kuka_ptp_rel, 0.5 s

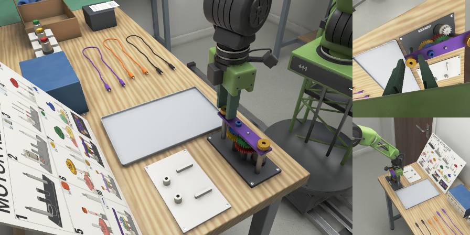R joints -5 27 117 0 36 -158, 722 61 91, 0 0 -100, 29 96 0, 32. Torso joints 552. Camera 1102 401 514, -44 -62 -66, -80 60 -4

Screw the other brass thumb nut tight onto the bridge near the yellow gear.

PTP_REL {A1 -0.01, A2 0.00, A3 -0.01, A4 -0.01, A5 0.00, A6 -0.21}
GRIP(0.0)
